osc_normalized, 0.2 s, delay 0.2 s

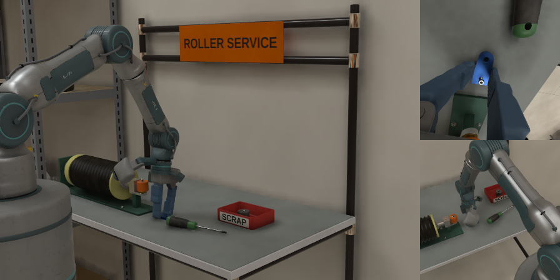R 592 -99 14, -14 5 -99, -92 35 15, 31. Base. Camera -959 -972 573, 90 40 -18, 40 -92 -2

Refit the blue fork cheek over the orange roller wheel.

[0.005, 0.016, 0.139, 0.000, 0.000, 0.000, 0.42, 0.000, 0.000, 0.000]
